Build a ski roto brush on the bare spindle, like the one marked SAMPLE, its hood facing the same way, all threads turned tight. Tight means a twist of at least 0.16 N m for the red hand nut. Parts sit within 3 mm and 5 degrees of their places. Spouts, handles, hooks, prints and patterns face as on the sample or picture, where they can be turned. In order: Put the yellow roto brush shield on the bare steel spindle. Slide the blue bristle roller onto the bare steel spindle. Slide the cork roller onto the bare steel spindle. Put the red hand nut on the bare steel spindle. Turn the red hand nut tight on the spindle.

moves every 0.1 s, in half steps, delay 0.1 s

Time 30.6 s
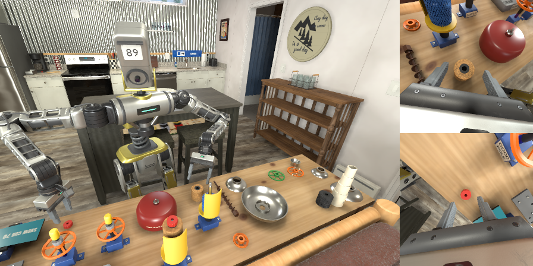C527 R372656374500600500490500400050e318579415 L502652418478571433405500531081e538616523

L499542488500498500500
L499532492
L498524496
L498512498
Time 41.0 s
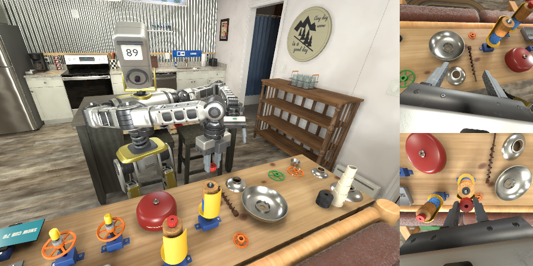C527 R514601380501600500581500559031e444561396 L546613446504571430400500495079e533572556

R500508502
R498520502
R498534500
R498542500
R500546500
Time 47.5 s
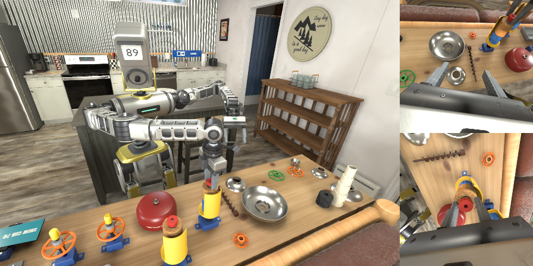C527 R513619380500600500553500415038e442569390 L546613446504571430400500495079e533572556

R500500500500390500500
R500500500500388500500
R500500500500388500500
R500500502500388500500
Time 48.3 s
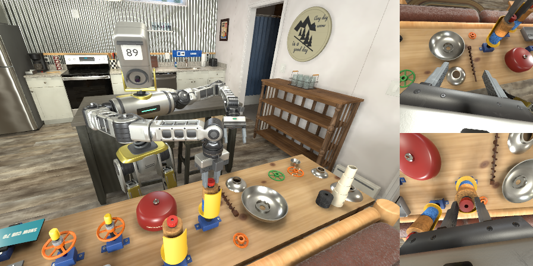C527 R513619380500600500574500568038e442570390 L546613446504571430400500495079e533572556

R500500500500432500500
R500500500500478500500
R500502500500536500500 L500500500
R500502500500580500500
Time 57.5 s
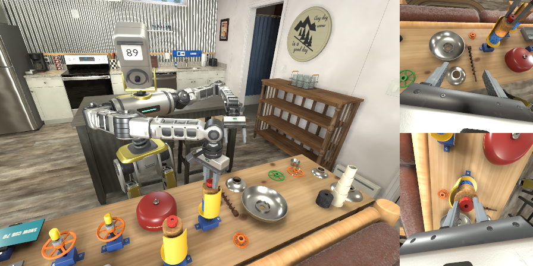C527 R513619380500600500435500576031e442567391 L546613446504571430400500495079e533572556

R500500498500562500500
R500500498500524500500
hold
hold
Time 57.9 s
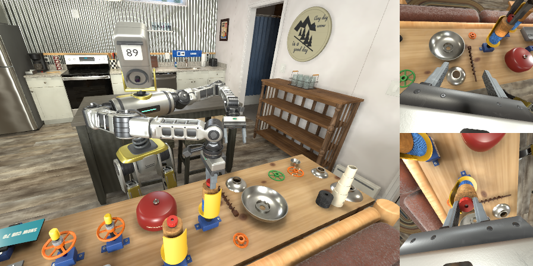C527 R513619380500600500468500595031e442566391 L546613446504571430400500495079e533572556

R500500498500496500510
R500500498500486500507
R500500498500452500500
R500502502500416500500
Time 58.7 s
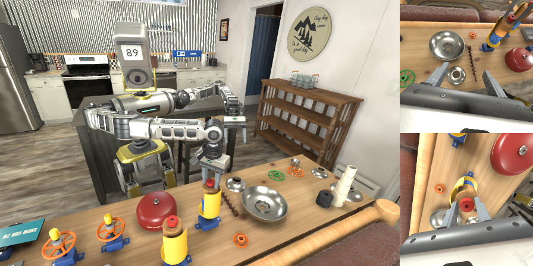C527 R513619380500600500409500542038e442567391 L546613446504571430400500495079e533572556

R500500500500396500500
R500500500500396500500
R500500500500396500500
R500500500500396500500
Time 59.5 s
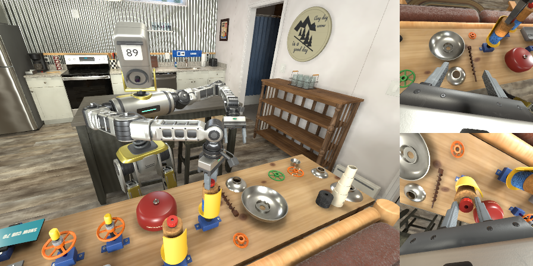C527 R513619380500600500456500410038e442569391 L546613446504571430400500495079e533572556

R500500500500396500500
R500500500500396500500
R500500500500396500500
R500500500500396500500
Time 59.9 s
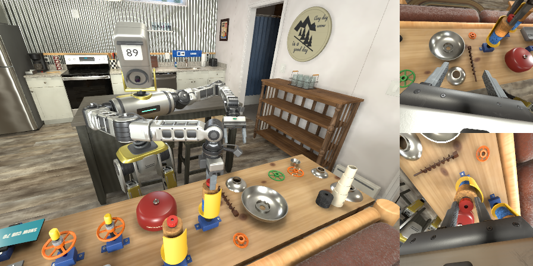C527 R513619380500600500530500405038e442569390 L547613446504571430400500495079e533572556

R500500500500396500500
R500500500500396500500
R500500500500396500500
R500500500500396500500
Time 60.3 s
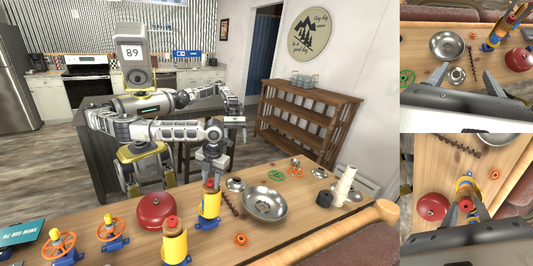C527 R513619380500600500588500453038e442569390 L546613446504571430400500495079e533572556

R500500500500396500500
R500500500500396500500
R500500500500396500500
R500500500500396500500
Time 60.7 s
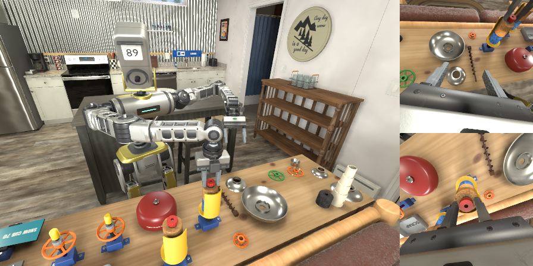C527 R513619380500600500596500528038e442570390 L546613446504571430400500495079e533572556

R500500500500394500500
R500500500500402500462
R500500500500436500500
R500500500500480500500
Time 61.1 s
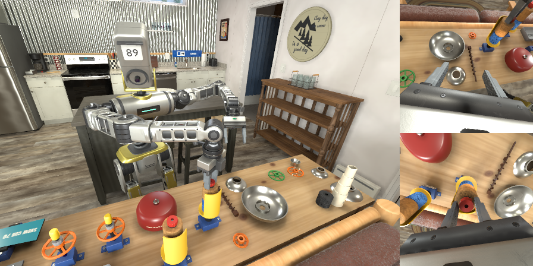C527 R513619380500600500554500584031e442570390 L546613446504571430400500495079e533572556

R500500500500536500500
R500500500500580500500
R500500500500600500500
R500500500500604500500
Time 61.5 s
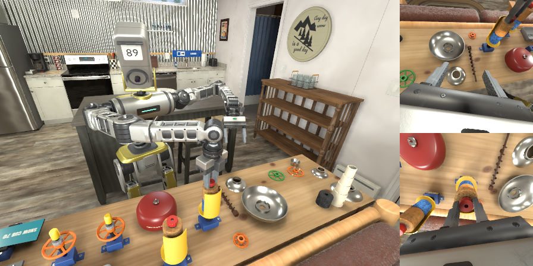C527 R513619380500600500579500562031e442570390 L546613446504571430400500495079e533572556

R500500500500606500500
R500500500500606500500
R500500500500606500500
R500500500500606500500
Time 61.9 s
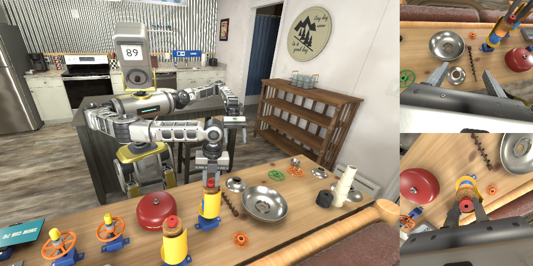C527 R513619380500600500599500489031e442570390 L546613446504571430400500495079e533572556

R500500500500604500500
R502500500500604500500
R502500500500606500500
R502500500500606500500
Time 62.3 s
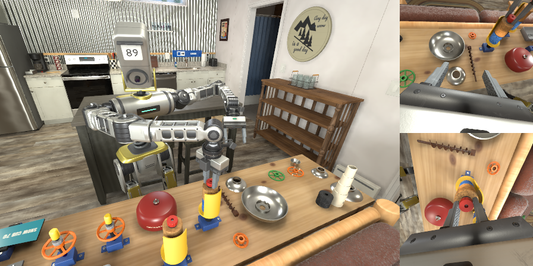C527 R513619380500600500563500422031e442570390 L546612446504571430400500495079e533572556

R502500500500604500500
R502500498500604500500
R502500498500606500500e500488504
R502500498500606500500
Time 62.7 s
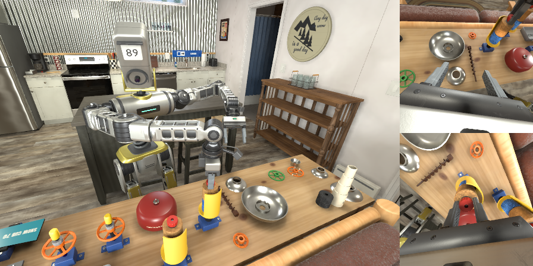C527 R513619380500600500491500400031e442569390 L546612446504571430400500495079e533572556

R502500498500606500500
R502500498500606500500
R502500498500606500500
R502500498500604500500
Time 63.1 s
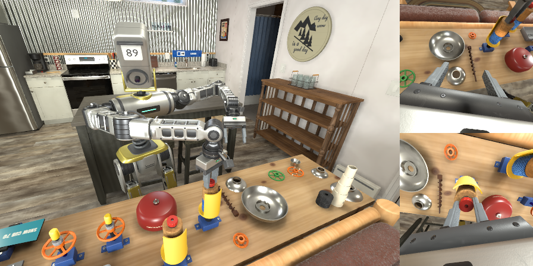C527 R513619380500600500417500444031e442567391 L546612446504571430400500495079e533572556

R502500498500604500500
R500500498500606500500
R500500498500606500500
R500500498500606500500
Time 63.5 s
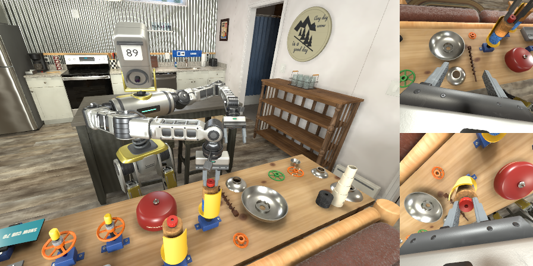C527 R513619380500600500400500508031e442567391 L546613446504571430400500494079e533572556

R500500498500606500500
R500500498500606500500
R500500498500604500500
R500500498500598502500
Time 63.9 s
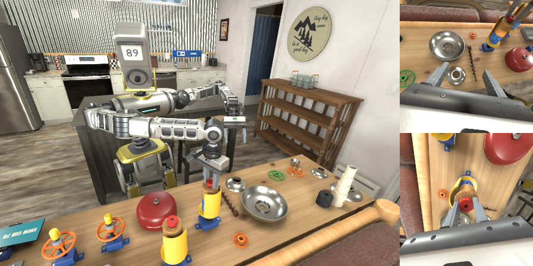C527 R513619380500600500435500576031e442566391 L546613446504571430400500495079e533572556

R500500498500562502500
R500500498500524500500
hold
hold
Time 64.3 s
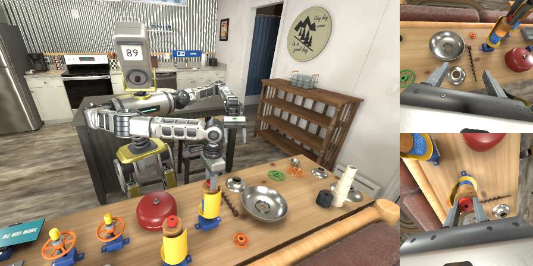C527 R513619380500600500467500595031e442566391 L546613446504571430400500495079e533572556

R500500498500496500510
R500500498500486500508
R500500500500452500500
R500502502500416500500
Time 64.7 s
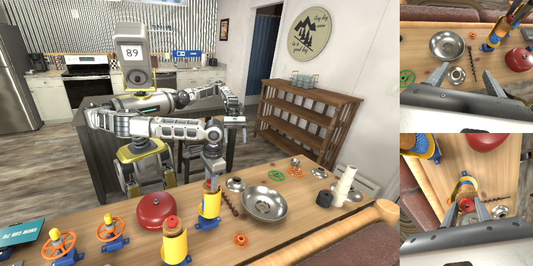C527 R513619380500600500460500591039e442566391 L546613446504571430400500495079e533572556

R498502502500398500500
R500500500500396500500
R500498500500396500500
R500500500500396500500
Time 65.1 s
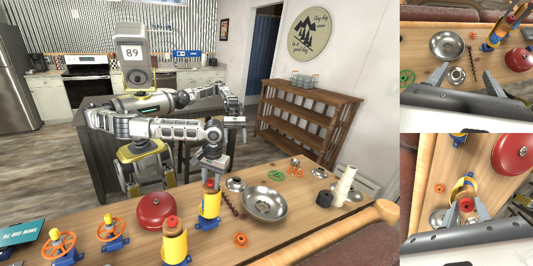C527 R513619380500600500409500541039e442567391 L546613446504571430400500495079e533572556

R500500500500396500500
R500500500500396500500
R500500500500394500500
R500500500500394500500
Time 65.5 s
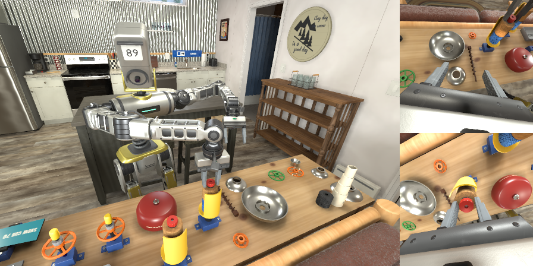C527 R513619380500600500406500465039e442567391 L546613446504571430400500495079e533572556

R500500500500396500500
R500500500500396500500
R500500500500396500500
R500500500500396500500
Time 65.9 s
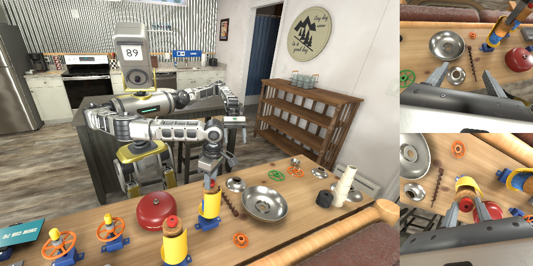C527 R513619380500600500457500410039e442568391 L546613446504571430400500495079e533572556

R500500500500396500500
R500500500500396500500
R500500500500396500500
R500500500500396500500
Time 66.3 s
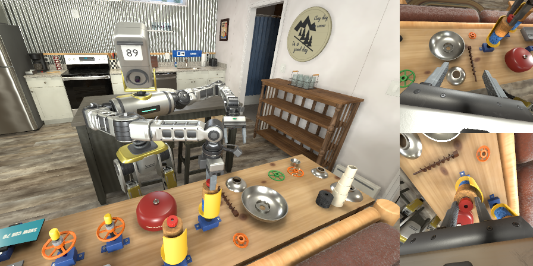C527 R513619380500600500532500405039e442569391 L546613446504571430400500495079e533572556

R500500500500396500500
R500500500500394500500
R500500500500394500500
R500500500500396500500
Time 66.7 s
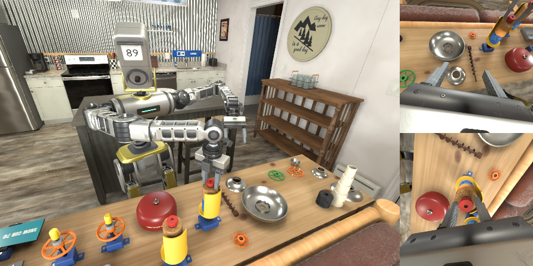C527 R513619380500600500589500455039e442569390 L546613446504571430400500495079e533572556

R500502500500396500500
R500502500500396500500
R500500500500396500500
R500498500500402500462
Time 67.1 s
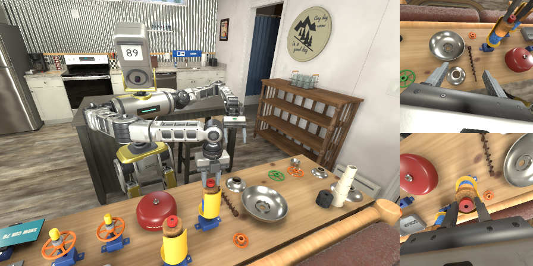C527 R513620380500600500595500530039e442570390 L546613446504571430400500495079e533572556

R500500500500436500500
R500500500500480500500
R500500500500538500500
R500500500500586500500
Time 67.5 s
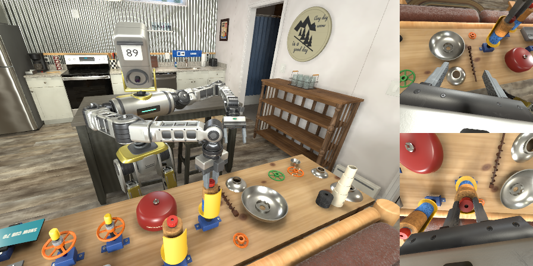C527 R513619380500600500580500560031e442570390 L546613446504571430400500495079e533572556

R500500500500608500500
R500500500500612500500
R500500500500612500500
R500500500500612500500
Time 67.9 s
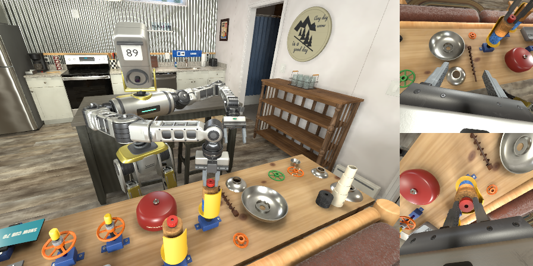C527 R513619380500600500599500486031e442570390 L546613446504571430400500495079e533572556

R500500500500612500500
R500500500500612500500
R502500500500612500500
R502500500500612500500
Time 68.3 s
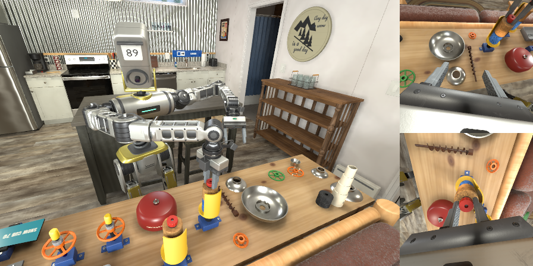C527 R513620380500600500557500418031e442569390 L546613446504571430400500495079e533572556

R502500500500612500500
R502500498500612500500
R502500498500612500500
R502500498500612498500
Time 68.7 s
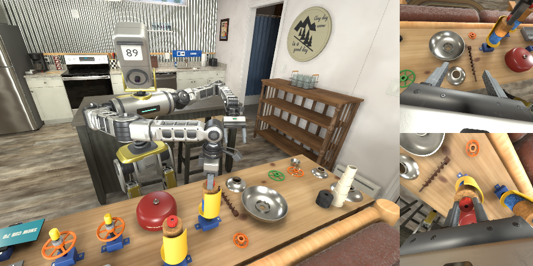C527 R513620380499600500478500402031e442569391 L546612446504571430400500495079e533572556

R502500498500612498500
R502500498500612500500
R502500498500614500500
R502500498498614500500
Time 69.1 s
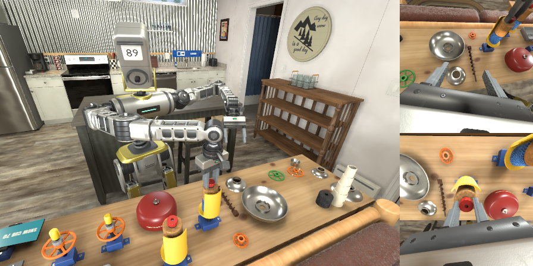C527 R513620380500600500408500460031e442569391 L546612446504571430400500495079e533572556

R500500498498612500500
R500500498500612500500e500488502
R500500498500612500500
R500500498498604500500
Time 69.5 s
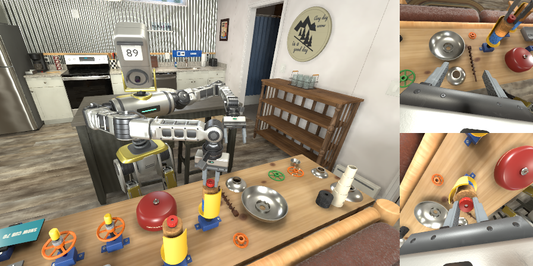C527 R513620380500600500405500531031e442567391 L546613446504571430400500495079e533572556

R500500500500566500500
R502500500500526500500
hold
hold
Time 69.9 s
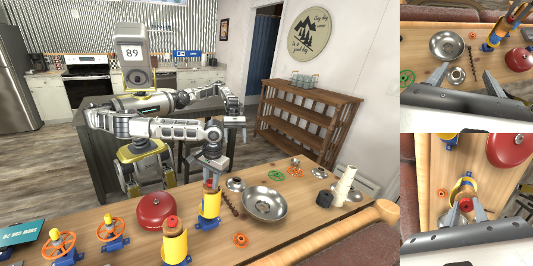C527 R513620380500600500424500564031e442567391 L546613446504571430400500495079e533572556

R502500500500526500500
R502500500500548500500
R502500500500538500500
R500500498
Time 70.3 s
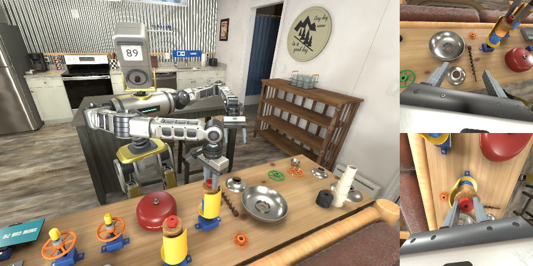C527 R513620380500600500438500578032e442566391 L546613446504571430400500494079e533572556

hold
hold
R500500498500502500524
hold
hold
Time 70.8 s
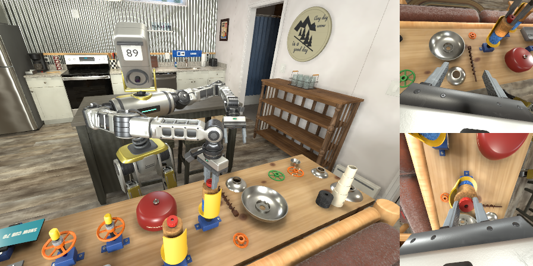C527 R513620380500600500440500580032e442566391 L546613446504571430400500494079e533572556

hold
R500494502
R498486504
R491470505
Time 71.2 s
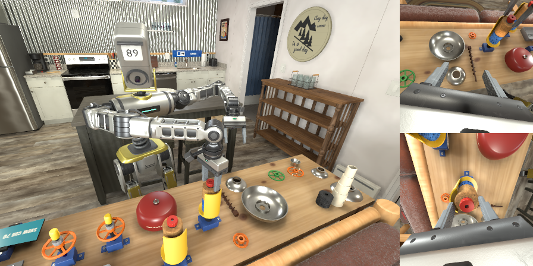C527 R513619380500600500441500580055e442566391 L546613446504571430400500495079e533572556

R485452506
R470444513 L500500500
R451450523
R432462533
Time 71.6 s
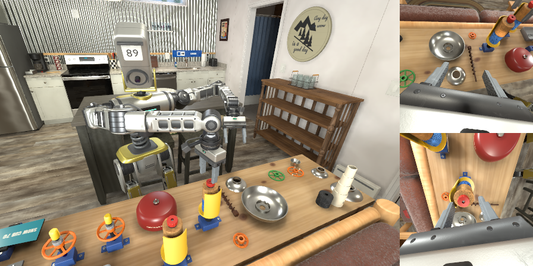C527 R510610382500600500440500580055e438561389 L547613446504571430400500495079e533572556

R417474541
R415482543
R423486538
R440490529
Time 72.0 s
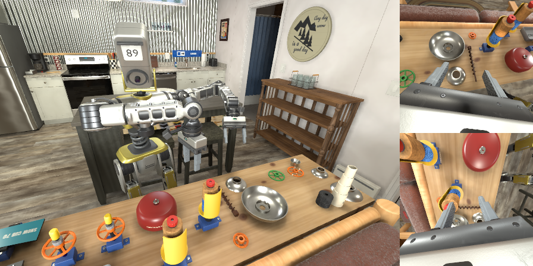C527 R493604389500600499440501580055e422554379 L546613446504571430400500495079e533572556

R462494520
R479498512
hold
hold
